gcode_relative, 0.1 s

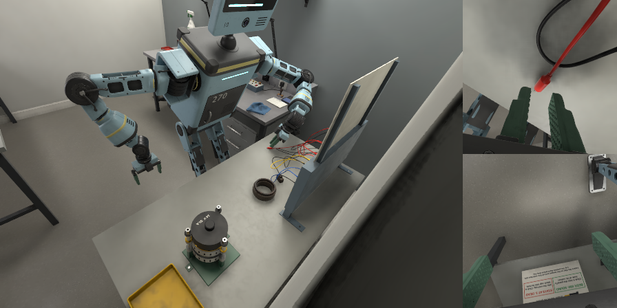R 31 -448 718, -1 2 -100, 0 100 2, 110. L 319 198 793, -33 -28 -90, 62 -79 2, 22. Base. Camera 810 -716 1563, -50 56 -66, 70 71 9

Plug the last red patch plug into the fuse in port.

T2 G91 G1 X0.5 Y0.1 Z-0.8 A0.7 B-0.8 C-1.6 S21.5
